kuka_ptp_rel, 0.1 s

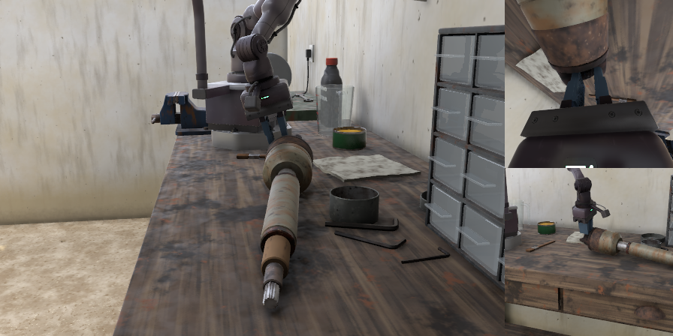R joints 30 58 -47 98 66 62 -38, 234 -358 979, 22 17 -96, -91 -33 -26, 19. Camera 626 -1290 1169, -42 87 -25, 90 43 -2

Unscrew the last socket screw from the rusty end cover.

PTP_REL {A1 5.36, A2 -0.25, A3 3.70, A4 0.10, A5 3.51, A6 3.14, A7 -4.96}
GRIP(24.0)
